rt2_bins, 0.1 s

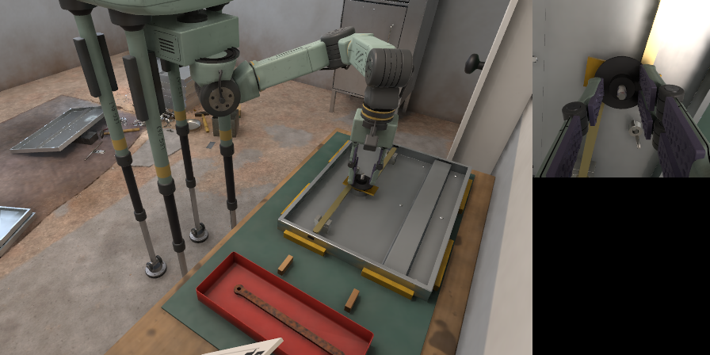R 675 5 875, 0 0 -100, -95 -32 0, 33. Base. Camera 882 -623 1346, -48 63 -61, 79 62 1

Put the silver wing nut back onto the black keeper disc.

0 128 128 133 128 128 128 184 128 128 128
